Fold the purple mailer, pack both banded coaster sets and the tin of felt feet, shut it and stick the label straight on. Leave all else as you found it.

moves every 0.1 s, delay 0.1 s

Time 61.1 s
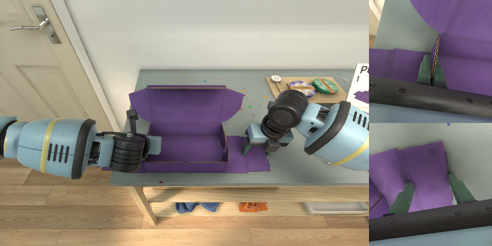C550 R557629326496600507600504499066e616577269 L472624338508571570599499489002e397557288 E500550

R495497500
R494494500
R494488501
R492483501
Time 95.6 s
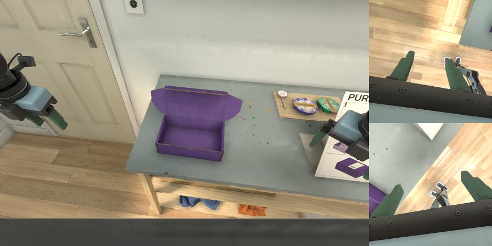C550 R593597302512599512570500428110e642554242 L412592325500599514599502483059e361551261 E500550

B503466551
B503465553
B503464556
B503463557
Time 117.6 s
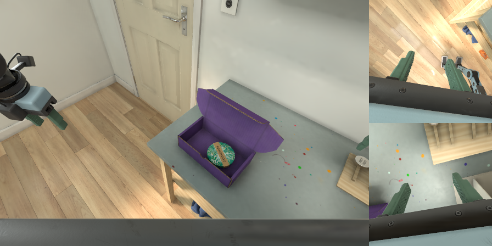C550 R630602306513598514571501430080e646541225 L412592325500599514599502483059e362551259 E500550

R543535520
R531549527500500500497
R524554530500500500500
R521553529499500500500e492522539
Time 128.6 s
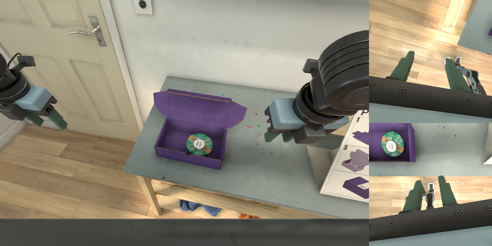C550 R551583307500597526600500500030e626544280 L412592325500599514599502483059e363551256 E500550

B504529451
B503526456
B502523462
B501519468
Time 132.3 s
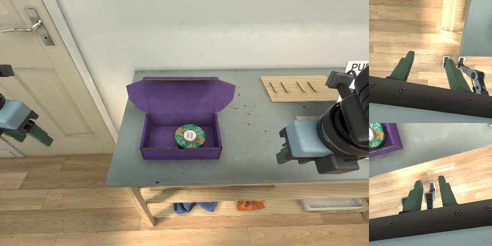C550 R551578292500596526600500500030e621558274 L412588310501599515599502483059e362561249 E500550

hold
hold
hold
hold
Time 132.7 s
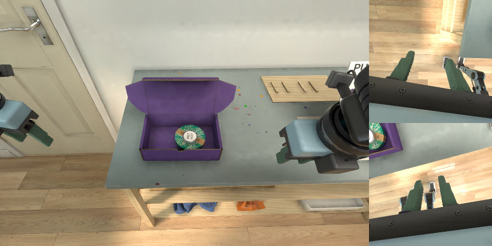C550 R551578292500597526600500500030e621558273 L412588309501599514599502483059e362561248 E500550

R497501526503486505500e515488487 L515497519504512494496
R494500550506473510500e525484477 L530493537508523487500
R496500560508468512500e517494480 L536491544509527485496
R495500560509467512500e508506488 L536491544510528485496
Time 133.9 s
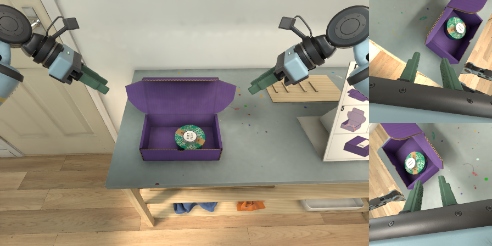C550 R545578349437576512538517591030e615562277 L447579351564576511536483408039e389570278 E500550

R478523513503494502500 L524520507
R477524506 L523523503501500500497
R479521502 L520521502
R485516502 L514517502
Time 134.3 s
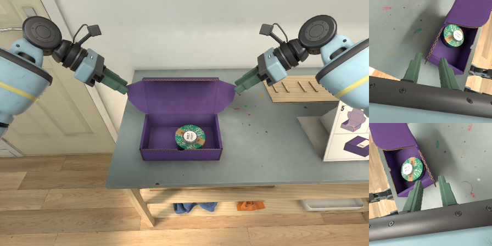C550 R537586356432573507525515596030e605565283 L458586355568573507526485405032e398573282 E500550

R491510501 L509510501500500500500
R496504500
hold
R500500500 L500500500
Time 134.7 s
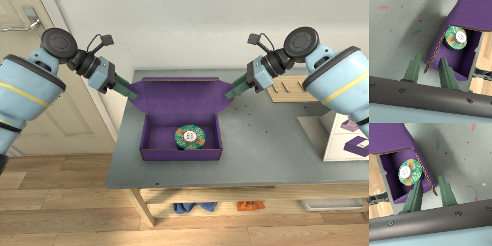C550 R532591356432573507525514596030e602568284 L463591356568573507526485405032e400575282 E500550

hold
R499500497500503500493 L501500497501497500493
R498499489502509499500e519502488 L503499489502491501500
R496498483504517497493 L504498484504484503500
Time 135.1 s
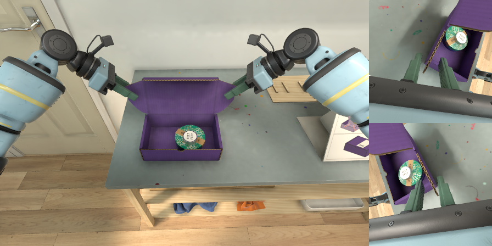C550 R532591355432573510529514595023e603568283 L463591354568573511530486406026e399576281 E500550

R495499484504525497493 L505498485504476504493
R495500487504530497493e515511483 L505499487504470504500e491519480
R494500489504532497500e505515488 L506500489505468503493e499521484
R493500490505534498495e497514495 L508501490505467502500e504518489
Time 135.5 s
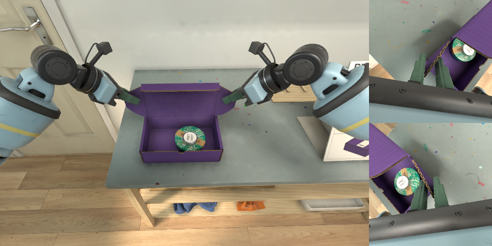C550 R530591349446574539563506577013e613570276 L465590348554574539564494423014e392583273 E500550

R491501491506535499500 L508502491506465502496e512516495
R491502492507538499497 L510503491506462501500e524519501
R490502493507541500500 L511503492507460500497
R490502495506540501500 L511502494506461500500
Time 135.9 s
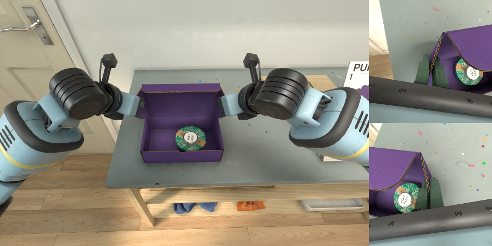C550 R526591344476570568594499534003e608577276 L469590344524570567594500466003e398590270 E500550

R491503495506534502500 L508503495507465499497
R494505492511522502497 L506505493511478498500
R497508489516511501500 L504508489517490499500
R499510487520503500500 L502511487520497501504
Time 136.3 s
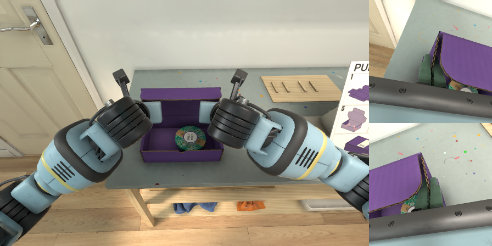C550 R523592341506558581600502491002e591585280 L472591341494558581600498509002e413598271 E500550

R499512487521500499504e511514483 L501513487522500501500e482513474
R500514488521500499500e509513484 L501515488522501502500e482511473
R500515490522500499500e507514484 L500517489522501502500e485511474
R500516491522499498500e505513485 L500518489522501502500e487510475
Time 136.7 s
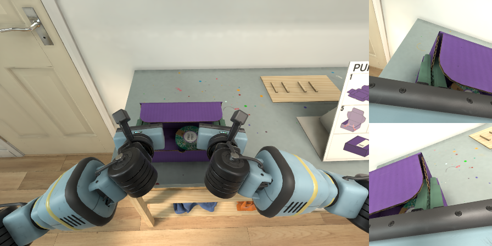C550 R523597336507527596599507491002e595592273 L472596335493527596599494509002e406604261 E500550

R500515492519499497500 L500517491518502502500
R500509496510499497500 L500512495509501502500
hold
L501505500498500501500
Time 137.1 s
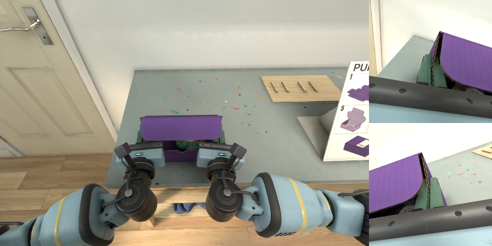C550 R523601332505504600600507494002e597596268 L472600332494504600600493507002e402607252 E500550

hold
L501505500498500501514
L501505497498501503500
L501503490
L502500475499501502500
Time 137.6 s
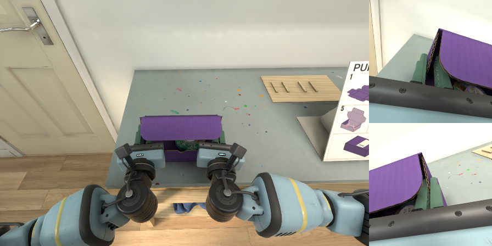C550 R523601332505505600600507495002e597596268 L472601331494505600600495506016e402607252 E500550

L502499464e497506486
L502499469e498505488
L493499481497498498503e497502490
L468498492486493491500e486495491
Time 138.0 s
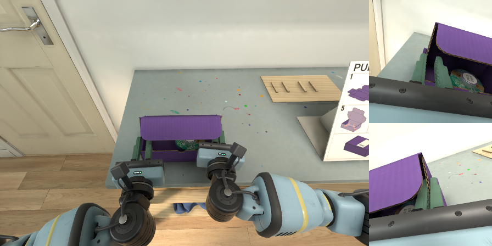C550 R523601332505505600600507495002e597596268 L473600320495506600600496505016e401609247 E500550

L453497499476488484505e483492497
L466491503471485480500e506498513
L485487504471486481500e526501527
L497491502482492488500e514492530
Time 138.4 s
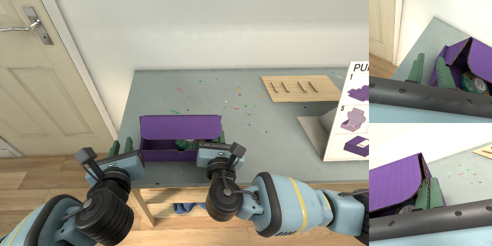C550 R523601333505505600600506495002e597596268 L459598318485538591595480524024e398608247 E500550

L500497501494497496500e493481526
Le484476523
L500499501e484474521
Le485474519
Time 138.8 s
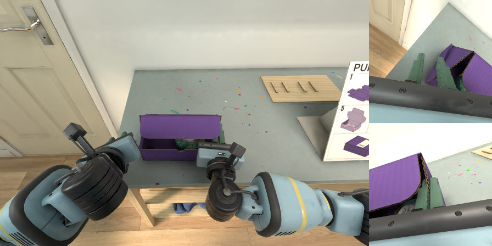C550 R523601333505505600600506494002e597596268 L458596318484554583591475534024e398601258 E500550

Le487474519
Le488473518
Le490473517
L500499501e491472517
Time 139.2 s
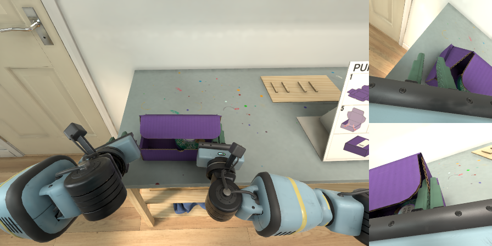C550 R523601333505505600600506494002e597596268 L458596318484554583591475534024e392589267 E500550

Le493472517
Le495472516
Le496471515
L500499500500500499500e497471514
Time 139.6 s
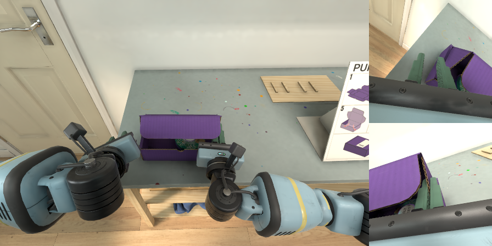C550 R523601333505505600600506494002e597596268 L458596318484554583591475534024e390577274 E500550

Le499471513
Le501470513
L501500501e503470513
L501500501e505470512
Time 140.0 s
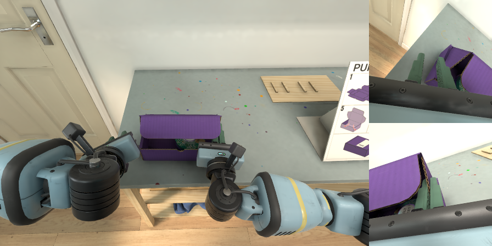C550 R523601333505505600600506494002e597596268 L457596318484554583591475534024e389564280 E500550

Le506469512
Le507468511
Le509468510
L501499501499500499505e510469508
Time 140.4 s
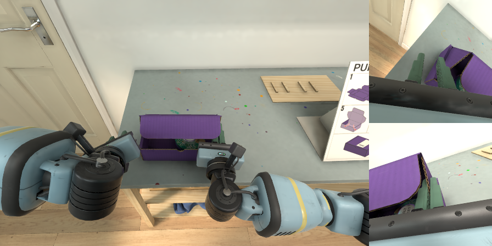C550 R523601333505505600600506494002e597596268 L457596318484554583591475534024e392550285 E500550

L501494503490495493500e500472501
L503487504478490486500e489477493
L505482504472487481505e484482489
L506480503469486479500e486487489
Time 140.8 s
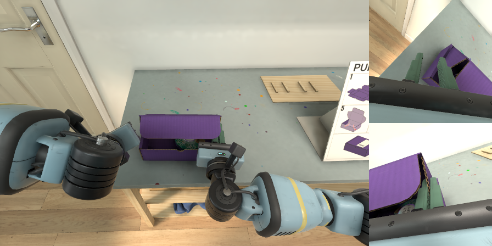C550 R523601333505505600600506494002e596596268 L458593319484568572585472545029e391538286 E500550

L509479503467486478505e490491492
L516481504466486477500e497497498
L522484504465485476505e507503505
L526485505465485476500
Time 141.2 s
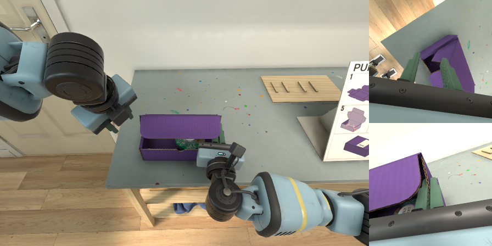C550 R523601333505505600600506494002e597596268 L461585320497594535566475571039e388534283 E500550

L529486507465484477505
L535491508465484477500
L539499509468486478500
L541512509475489483500
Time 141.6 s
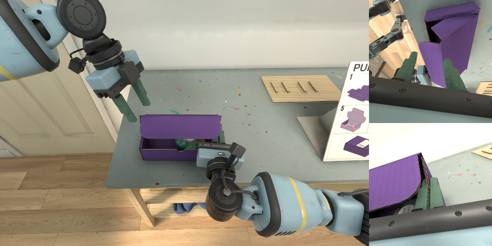C550 R523601333505505600600506494002e597596268 L474578323529595486542500591049e396540288 E500550

L539521508483492489500
L530523505492496494500
L519519502498498498503e513509504
L508510500e505502502
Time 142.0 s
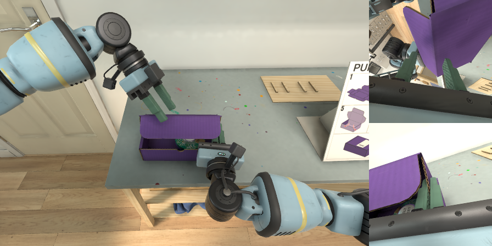C550 R523601333505505600600506494002e596596268 L492585327553576462531524592049e407551293 E500550

L502503500500500500500e502501501
hold
hold
hold
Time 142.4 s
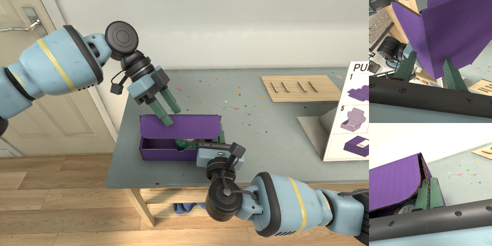C550 R523601333505505600600506494002e597596268 L494588327554575462530524592052e409552293 E500550

hold
R502501500499498499514
R503501496499496498500
R502500480
R499498465500499499500e503506491
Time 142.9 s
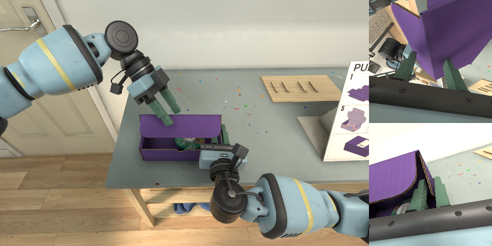C550 R524602331502505600600504498016e599595267 L494587327554576463530524592052e409552293 E500550

R499498467
R504498479499500500504
R526500491491497503500
R545501500482494505507e557466483
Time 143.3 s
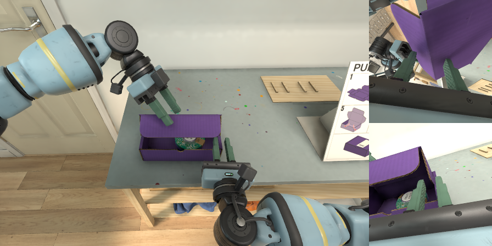C550 R525601319500508600600504499020e601598263 L494587327554576463530524592052e409552293 E500550

R540499508478492506500e554462483
R523499514477491507500e537466489
R515499517477491507507
R510499519477492506500
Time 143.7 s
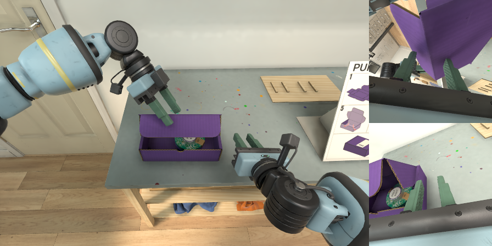C550 R540601323486539591599515508033e621584257 L494587327554576463530524592052e409552293 E500550

R504499521477492506500
R500498522476491507500
R498498521476491507508
R494498522476491507500
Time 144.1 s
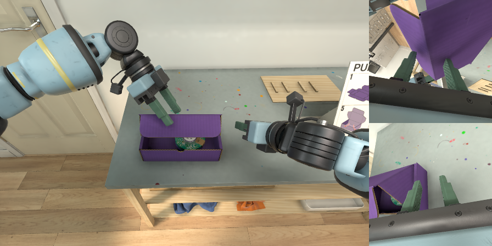C550 R542600331473563573596526513034e627570260 L494587327554576463530524592052e409552293 E500550

R490498523475491507500
R488498523475491508506e478496528
R483498522476491508500e470501531
R478500522477491507500
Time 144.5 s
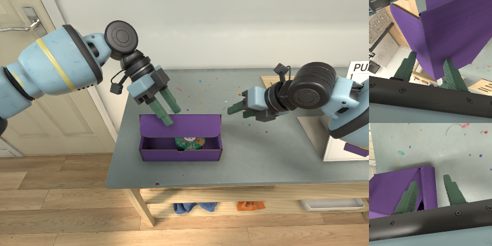C550 R539599342458580542590541513048e621564270 L494587327554576463530524592052e409552293 E500550

R475499523478492506500
R475501520480493505505
R476502516484494505500
R477505514487495504500
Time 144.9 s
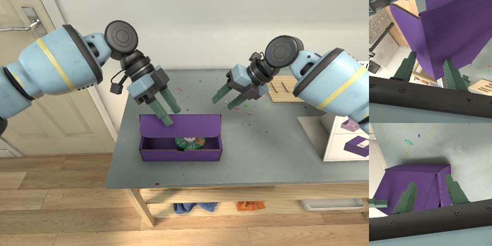C550 R527598352446584505584554508053e603564285 L494587327554576463530524592052e409552293 E500550

R477505514487496504500
R470511511488496503500
R458522505492497502500
R452531499495499501500
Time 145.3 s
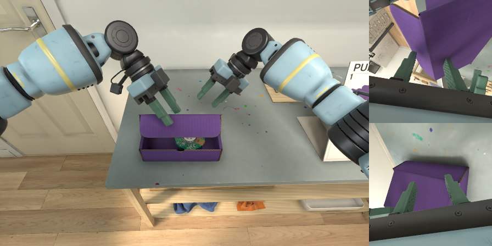C550 R514602357442580486580559504053e582562294 L494587327554576463530524592052e409552293 E500550

R455534496496500501500
R464531494
R473527493500500500500
R484518494
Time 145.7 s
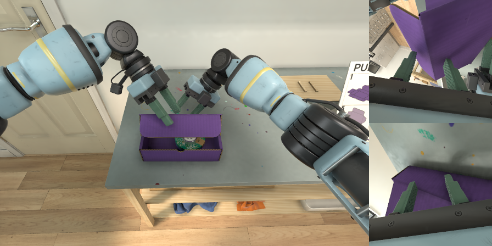C550 R496616355441578481580560501053e561565295 L494587327554576463530524592052e409552293 E500550

R493508497
hold
hold
hold
L499509496516501501494
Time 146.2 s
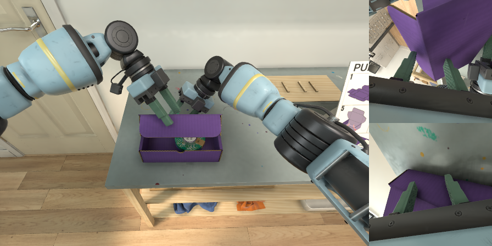C550 R493619354441579482580560502053e558568294 L494587327554576462530524592052e409552293 E500550

L498517492531501501500
L497518492533501501493
L498516497528500501500e476497488
L499512502523500500493e483497491
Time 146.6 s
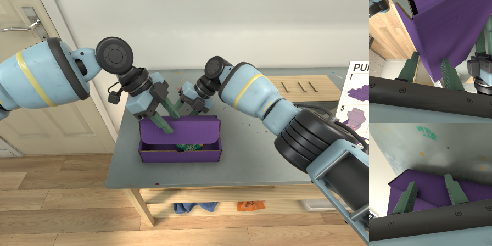C550 R493619354441579482580560502053e558568295 L494593324553584490531491595042e399551289 E500550

L499507505520500500500
L499505506515500500493
L499505506513500500500
L499510501513500501500
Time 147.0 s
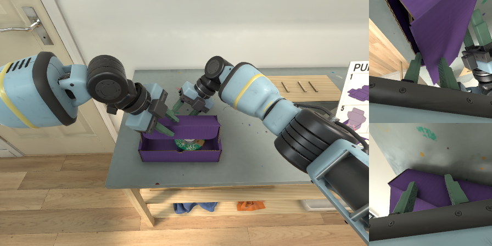C550 R493619354441579482580560502053e558568295 L493596325553583516531464588030e393551286 E500550

L499515497513499501503
R500501500 L499517495511499501500
L500516494509500501504
L500514494505500501500
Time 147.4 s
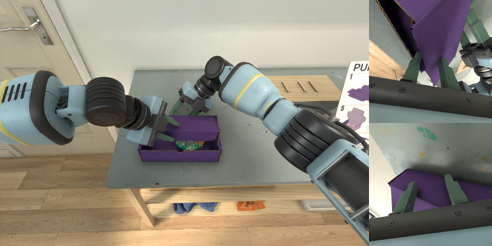C550 R493619354441579482580560502053e558568295 L493600324553579531531448579034e390554283 E500550

L501512493500500500505
L501511490486500500500e504496503
L501510488473500500500
L501508490470500500500
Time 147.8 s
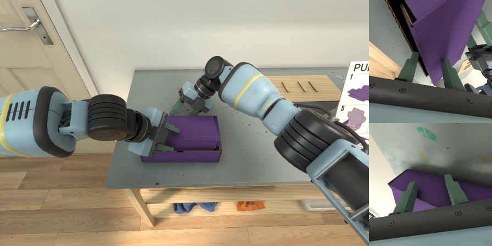C550 R493619354441579482580560502053e558568295 L493605320553580529531450581044e390556283 E500550

L500509492472501500505
L500509494475501500500
L500508497480500500500
L500508498489500500500
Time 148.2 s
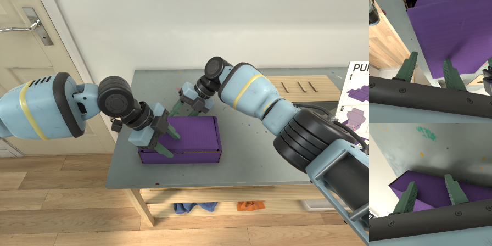C550 R493620354441579482580560502053e558568295 L493608317553585494531487594048e395557286 E500550

L500509498496500500500
hold
hold
hold
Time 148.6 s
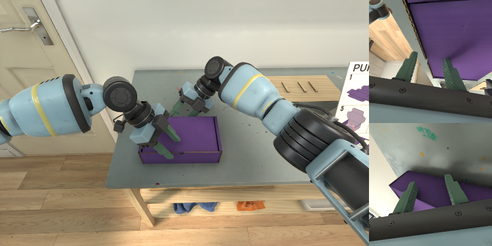C550 R493620354441579482580560502053e558568295 L494610317554583486531496595049e397559286 E500550

R517478507 L499492499503508500497
R535457513501498499500 L498481499508516500493
R548451509506494495500e540474506 L499479500511522499500e502487504
R553458500512489491496 L498486499512525499496
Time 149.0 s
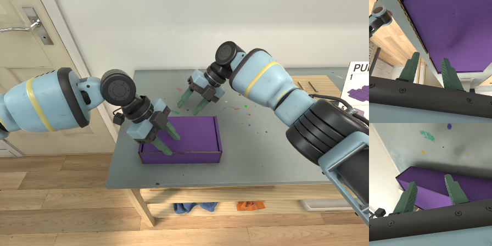C550 R501610357442579482580560503053e563563296 L493606317552584485542490590042e397557287 E500550

R558464493516484488500 L497489500513526498500
R560467490519481486497 L497491500514525498496
R561469488521479485500 L497492500514525498500
R561469488521479484496e552478483 L497492499513526499497
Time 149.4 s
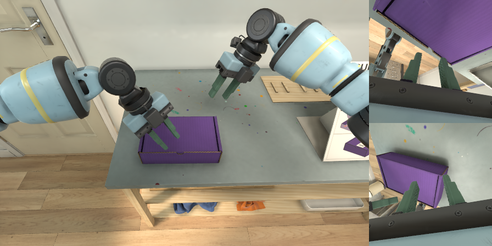C550 R529592354462592493585537538046e587555294 L492600316547586483575471560034e398554288 E500550

R558471488521479483500e548478479 L498491500513526499500
R555473488522478483497e546482475 L497492500513526498496
R551476488523477483500e544486471 L497492500514526498500
R547481487522478483496 L497493500514525498496
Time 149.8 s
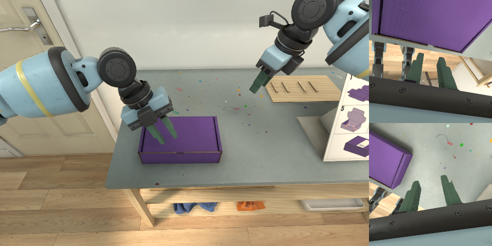C550 R554579349485597518571498571039e609546285 L490597316542589483590461519027e399552289 E500550

R544480488522478483500 L497492501513525498500
R543482488522478483496 L497494501513525498496e500494501
R543480489523478483500 L498492501514526498500
R542480488522478483497 L497492500514526499496
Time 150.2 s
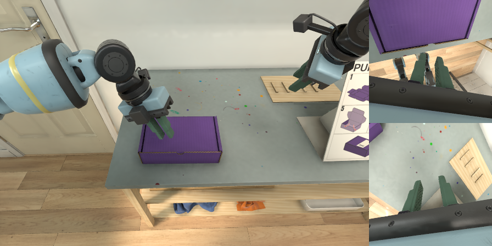C550 R574570344499588548538456581031e627543269 L489593317539591486588459476019e399551289 E500550

R541480488522477483500 L497492500513526499500
R538480489521479485500 L498492501513526498497
R523488493513487491500 L498493501513525498500
L497493501514525498497
